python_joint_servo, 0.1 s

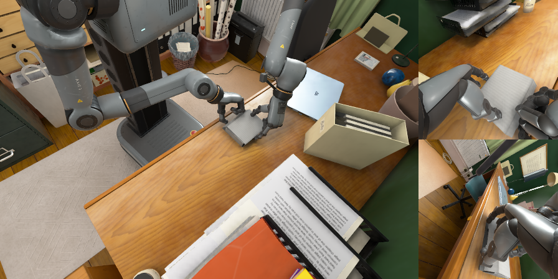R joints 1 20 -68 112 -16 -49 -6, 362 99 681, 47 -5 -88, 25 97 8, 40, tips 12 8 117, 27 85 119, 6 44 75, -13 41 66. L joints 57 69 -91 116 69 -30 36, 454 120 701, -38 -15 -91, -78 58 22, 50, tips 19 -4 124, 28 -96 125, 6 -45 64, -14 -43 57. Torso joints 569. Base. Camera 567 -362 1378, -26 40 -88, 74 66 8
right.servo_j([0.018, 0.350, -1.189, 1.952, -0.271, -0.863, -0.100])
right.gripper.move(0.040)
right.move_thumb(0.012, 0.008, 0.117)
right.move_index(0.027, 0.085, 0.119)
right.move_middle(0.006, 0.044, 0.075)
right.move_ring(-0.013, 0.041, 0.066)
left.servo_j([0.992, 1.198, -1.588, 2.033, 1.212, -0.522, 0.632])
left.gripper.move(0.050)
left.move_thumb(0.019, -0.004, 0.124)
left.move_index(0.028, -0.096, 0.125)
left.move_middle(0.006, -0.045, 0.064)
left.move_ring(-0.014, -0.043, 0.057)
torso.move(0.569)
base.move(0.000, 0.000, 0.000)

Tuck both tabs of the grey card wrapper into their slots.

right.servo_j([0.044, 0.353, -1.182, 1.953, -0.234, -0.868, -0.117])
right.gripper.move(0.037)
right.move_thumb(0.008, 0.011, 0.116)
left.servo_j([0.992, 1.191, -1.594, 2.029, 1.222, -0.525, 0.616])
left.gripper.move(0.049)
left.move_thumb(0.017, -0.002, 0.124)
left.move_index(0.028, -0.093, 0.126)
left.move_middle(0.006, -0.044, 0.067)
left.move_ring(-0.014, -0.042, 0.060)
